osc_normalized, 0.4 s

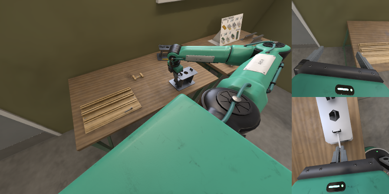R 396 -591 130, -6 -33 -94, -98 22 -1, 4. L 555 355 299, 73 -28 -63, -40 -92 -5, 110. Base. Head -41 54. Camera 109 -48 629, 45 -38 -81, -65 -76 0

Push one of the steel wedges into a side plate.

[0.001, -0.040, -0.012, 0.003, 0.002, -0.049, 0.99, 0.000, 0.000, 0.000, 0.000, 0.000, 0.000, -1.00, 0.000, 0.000, 0.000, 0.000, 0.000]
